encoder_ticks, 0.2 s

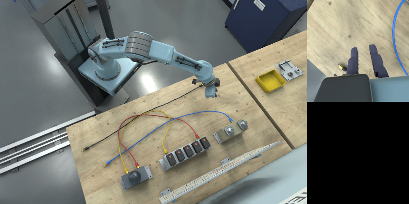R joints 9 45 39 93 -70 27 36, 695 188 99, 53 21 -82, 39 -92 1, 23. Torso joints 505. Camera 688 -394 975, -24 35 -91, 82 58 1
2148,2562,2486,3106,1254,2352,2461,23,505

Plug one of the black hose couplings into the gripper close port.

2197,2562,2550,3157,1274,2329,2367,23,505
